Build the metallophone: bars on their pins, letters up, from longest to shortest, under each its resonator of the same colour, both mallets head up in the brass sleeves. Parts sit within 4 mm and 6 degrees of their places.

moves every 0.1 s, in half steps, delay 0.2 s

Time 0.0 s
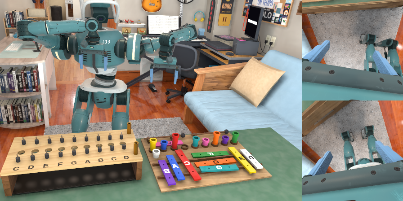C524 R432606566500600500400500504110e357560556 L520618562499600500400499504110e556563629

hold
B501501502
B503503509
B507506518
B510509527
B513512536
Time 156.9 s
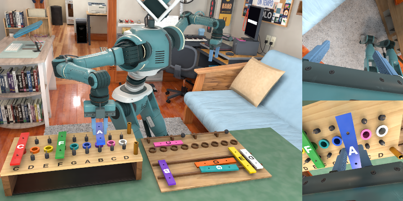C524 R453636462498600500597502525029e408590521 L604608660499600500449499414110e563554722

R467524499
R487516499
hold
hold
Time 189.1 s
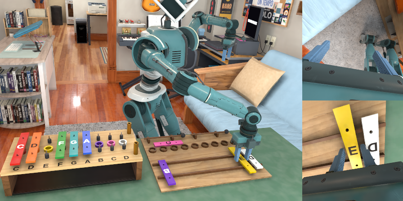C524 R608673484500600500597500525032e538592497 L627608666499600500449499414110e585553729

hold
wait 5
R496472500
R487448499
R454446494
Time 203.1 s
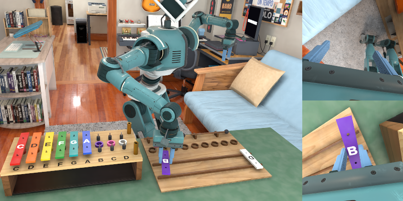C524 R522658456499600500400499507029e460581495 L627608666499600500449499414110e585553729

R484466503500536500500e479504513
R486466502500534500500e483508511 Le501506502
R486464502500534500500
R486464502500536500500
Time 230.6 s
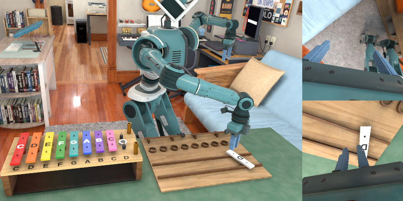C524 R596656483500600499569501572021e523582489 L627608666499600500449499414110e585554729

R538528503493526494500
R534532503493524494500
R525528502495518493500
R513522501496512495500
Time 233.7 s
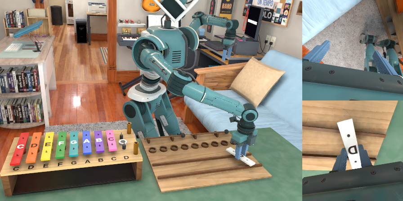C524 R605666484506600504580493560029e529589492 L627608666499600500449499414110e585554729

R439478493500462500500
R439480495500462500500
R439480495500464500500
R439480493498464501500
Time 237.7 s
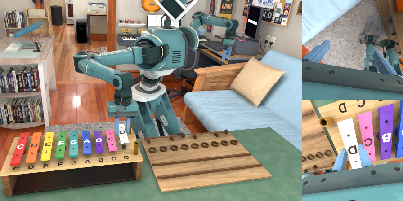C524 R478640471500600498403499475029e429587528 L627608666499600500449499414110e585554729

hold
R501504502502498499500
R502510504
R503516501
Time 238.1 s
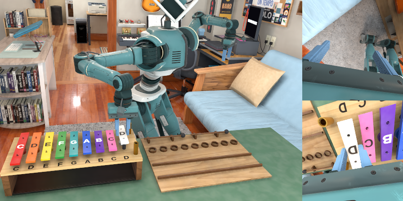C524 R478641471500600499403500475029e429587529 L627608666499600500449499414110e585554729

R501520502
R500520500
R500518500
R500512500
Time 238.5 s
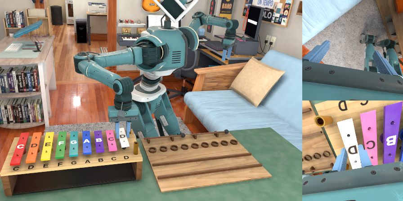C524 R479645471500600499403500474029e429587528 L627608666499600500449499414110e585554729

hold
hold
R500502500500500500510
R500502500500500500507
hold
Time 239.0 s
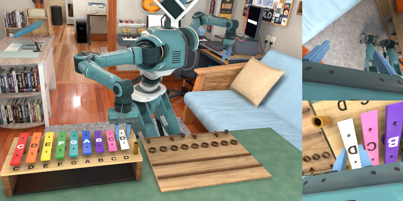C524 R479646471500600499403500474029e429587528 L627608666499600500449499414110e585554729

R500500500
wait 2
R501480502501496502500
R502458506502490506500e502496495
R513454516506480508500e507498486
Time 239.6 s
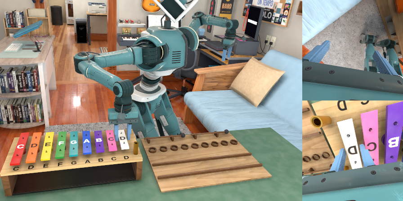C524 R479646471500600499403499474036e429586528 L627608666499600500449499414110e585554729

R524460527507472512484
R529466533509470516500
R531470537509470516500e515468470
R536482539509470516500e518464466
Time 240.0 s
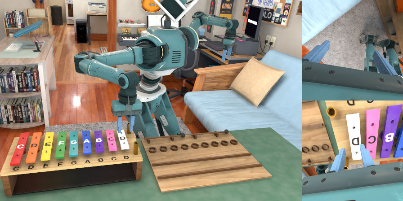C524 R482636475492600503409494458031e431584524 L627608666499600500449499414110e585554729

R540496542509470516500e523466466
R540502542510470513500e529478461
R538504543510470513500
R537510541508470514500
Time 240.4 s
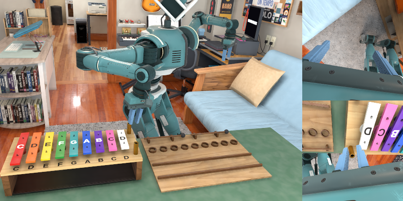C524 R490634485479598506423487438020e436578516 L627608666499600500449499414110e585554729

R536518539509470516500
R535524535511470515500
R534530533510470513500
R531532532508470514500
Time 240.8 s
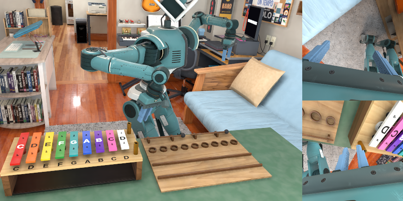C524 R499636494466594506442484420020e445577506 L627608666499600500449499414110e585554729

R531532532508470514500
R531532532508470514500
R533532532508470514500
R533532532508470514500
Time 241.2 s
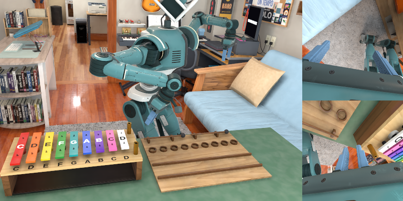C524 R506644501455589503464485408020e458580497 L627608666499600500449499414110e585554729

R533532532508470514500
R533532532511470515500
R533532532509470516500
R533532532508470514500e584526482
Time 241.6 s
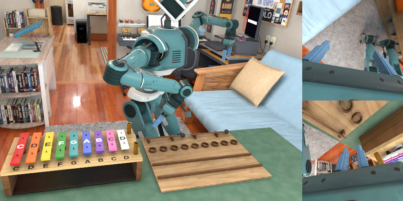C524 R513651508445584497488488401020e475586489 L627608666499600500449499414110e585554729

R532532530508470514500e584526488
R530530529507472512500e577522493
R525528524507476512500e573514497
R518524516506480508500e556506500
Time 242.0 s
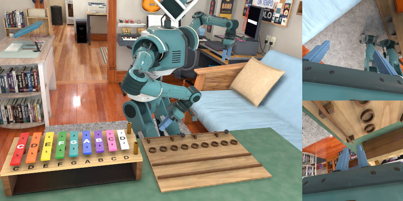C524 R520658515438577488512495401020e494592486 L627608666499600500449499414110e585554729

R510520509504486505500e535502500
R503512503503494503500
hold
hold
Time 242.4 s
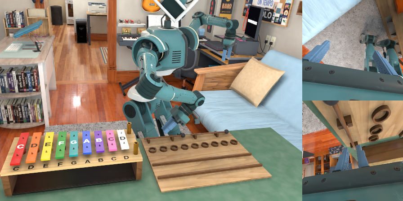C524 R523663518435574482525499403020e503593486 L627608666499600500449499414110e585554729

hold
R493508499499500498500
R484518498e491498499
R481520497e493494499
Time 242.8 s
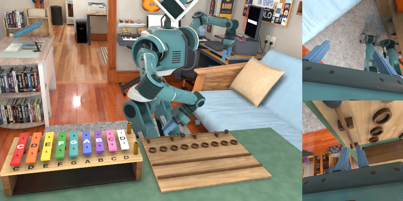C524 R523664518435574483526500403020e502594486 L627608666499600500449499414110e585554729

R482520494e493494499
R480524493
R478524494
R483520496
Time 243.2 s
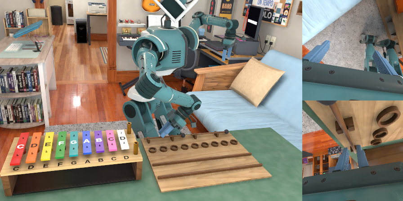C524 R518669517435574482526500403020e501593486 L627608666499600500449499414110e585554729

R490514496
hold
hold
R500500500500500500480
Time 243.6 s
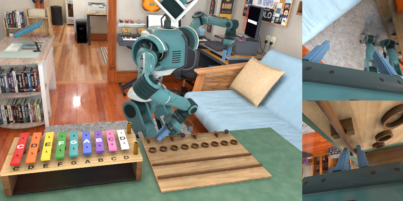C524 R516672516435574483525500403020e499594486 L627608666499600500449499414110e585554729

hold
hold
hold
hold
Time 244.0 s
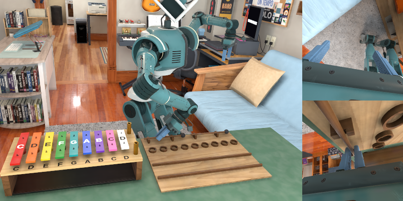C524 R516672516435574483525500403007e499594486 L627608666499600500449499414110e585554729

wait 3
R500478500498502496500
R499456498497504493500
R497452488492512486500
R497456477486520478500
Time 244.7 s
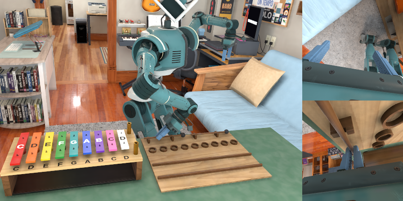C524 R516669516437575483525498403007e495591486 L627608666499600500449499414110e585554729

R496462469485522474500
R495464463485522474500
R495464463485522476500
R495464463483520475500
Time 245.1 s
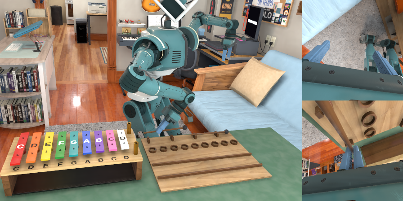C524 R515659511448584483509486401007e479585488 L627608666499600500449499414110e585554729

R493464462483520475500
R493464462485522474500
R493464464485522474500
R494464461485522474500
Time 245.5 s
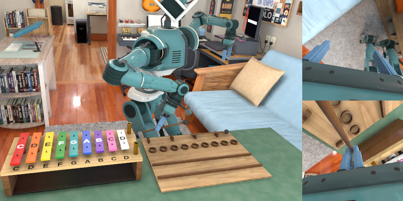C524 R514651502462590480489474404007e462582494 L627608666499600500449499414110e585554729

R492464460485522476500
R492466460485520476500
R491468458485520474500e448510546
R490470456485522474500e450514545
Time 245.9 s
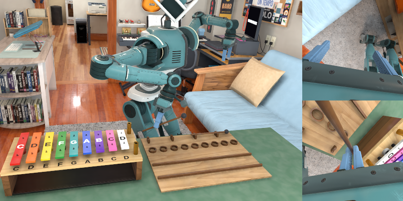C524 R512643494477594475467468411007e449581503 L627608666499600500449499414110e585554729

R488470455483522475500e456514545
R487470453483522475500
R488470455485522474500
R486470456485520474500
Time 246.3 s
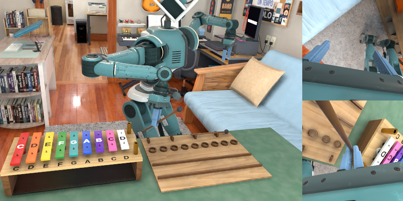C524 R510636484491593466446466423007e439584513 L627608666499600500449499414110e585554729

R483470455485520474500
R483470455485522474500e475520539
R481468456485522474500e481526536
R480468458483522475500e484524535
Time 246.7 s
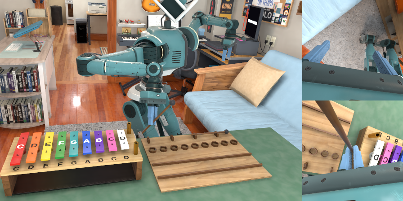C524 R506629474503590456428471437007e433587522 L627608666499600500449499414110e585554729

R478466459483522475500e484522535
R476468460485522474500e489522531
R474472459485522474500e486526534
R469478459485520474500
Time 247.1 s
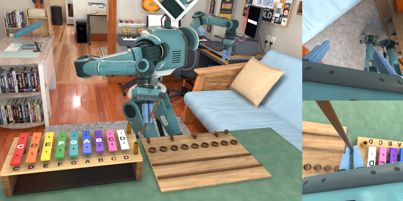C524 R502621464512582444414480453007e429593530 L627608666499600500449499414110e585554729

R468488466485520476500
R470498471487518479500
R479508481489514483500
R490514491493510488500e500524520
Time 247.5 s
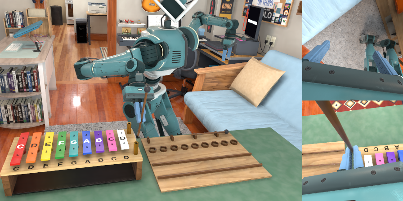C524 R495618456517572433405494469007e427598537 L627608666499600500449499414110e585554729

R498510496
hold
R500500500500500500500
hold
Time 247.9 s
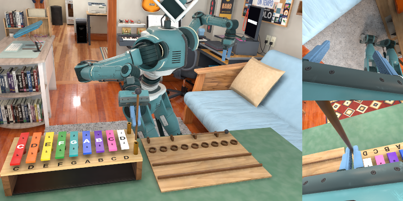C524 R493620454518568429403499475007e427601540 L627608666499600500449499414110e585554729

hold
hold
R503508501
R503516503
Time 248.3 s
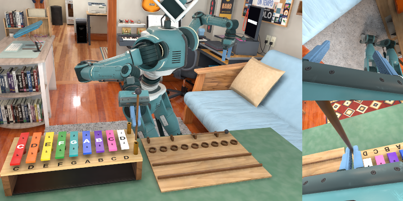C524 R493620454518568429403499475007e427601540 L627608666499600500449499414110e585554729

R503518501
R501520502
R500528500
R500534500
